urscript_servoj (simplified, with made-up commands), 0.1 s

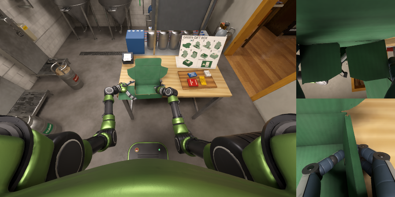R joints -6 6 91 42 -55 62, 667 -111 21, 77 -3 -63, 3 -100 9, 5, tips 0 -9 143, 12 13 147, -12 12 145. L joints 10 10 80 70 -54 167, 613 110 41, 11 -87 -47, 99 5 15, 126, tips 0 90 136, 12 -89 137, -12 -89 137. Torso joints 593. Base. Camera 96 2 782, 50 0 -87, -1 -100 0
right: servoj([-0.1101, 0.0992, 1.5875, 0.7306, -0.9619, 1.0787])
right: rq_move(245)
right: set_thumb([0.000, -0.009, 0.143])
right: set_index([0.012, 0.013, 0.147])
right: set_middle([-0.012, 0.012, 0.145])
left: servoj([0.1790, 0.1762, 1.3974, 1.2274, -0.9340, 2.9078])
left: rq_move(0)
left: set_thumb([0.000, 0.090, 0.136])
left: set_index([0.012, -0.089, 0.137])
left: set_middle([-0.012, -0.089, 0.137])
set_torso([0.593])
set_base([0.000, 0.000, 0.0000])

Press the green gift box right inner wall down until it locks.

right: servoj([-0.0911, 0.1170, 1.5748, 0.7547, -1.0269, 1.0812])
right: rq_move(255)
right: set_thumb([0.000, -0.007, 0.142])
right: set_index([0.012, 0.007, 0.145])
right: set_middle([-0.012, 0.009, 0.144])
left: servoj([0.1791, 0.1786, 1.3939, 1.2342, -0.9346, 2.8961])
left: set_index([0.012, -0.089, 0.136])
set_base([0.000, 0.000, 0.0001])
